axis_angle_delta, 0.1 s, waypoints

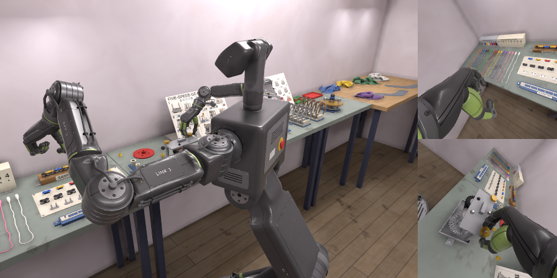R 481 -306 154, 0 0 -100, 44 90 0, 28, tips 15 25 124, 24 68 125, 6 68 125, -10 41 66, -22 39 60. L 460 433 375, 9 -15 -98, -86 -50 0, 23, tips 17 -20 107, 16 -73 108, 6 -44 74, -10 -40 66, -22 -39 60. Base. Camera -314 852 769, 46 -78 -42, -86 -50 -1

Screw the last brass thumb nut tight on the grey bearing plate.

right position: -0.1 0.0 0.1; rotation: -0.58 -0.46 -0.67 0.2; gripper: 1.9; thumb: 0.0 0.3 0.0; index: 0.0 -0.5 0.0; middle: 0.0 -0.6 0.0; ring: 0.0 0.0 -0.1; little: 0.1 0.1 -0.1
left position: -0.1 0.0 0.0; rotation: -0.63 -0.78 0.00 0.5; gripper: 2.3; thumb: 0.0 0.0 0.0; index: 0.0 0.0 0.0; middle: 0.0 0.0 -0.1; little: 0.1 0.0 -0.1
base: 0.0 0.0 0.0
